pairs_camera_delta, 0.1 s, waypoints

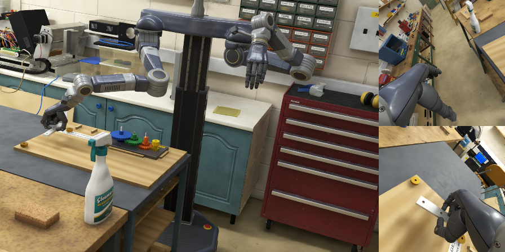R -546 21 1740, -11 94 34, -97 -17 15, 8, tips 18 30 106, 18 63 108, 6 43 69, -10 40 61, -21 40 55. L 223 -167 1604, -11 93 34, 16 -32 93, 96, tips 15 12 123, 21 -106 124, 4 -106 125, -13 -107 122, -28 -104 102. Base. Camera 724, 11 -93 -34

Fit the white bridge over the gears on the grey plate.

R: position x=+17 y=-35 z=-12 rotation rx=+0.6 ry=-4.2 rz=-1.5 grip=-8 thumb thumb_x=+0 thumb_y=+4 thumb_z=-2 index index_x=+1 index_y=-6 index_z=-3 middle middle_x=+0 middle_y=+0 middle_z=-2 ring ring_x=+0 ring_y=+1 ring_z=-3 little little_x=+0 little_y=+0 little_z=-1 | L: position x=+1 y=+0 z=+0 rotation rx=-0.1 ry=+0.0 rz=+0.0 | base forward=+0 left=+0 turn_left=+0.0
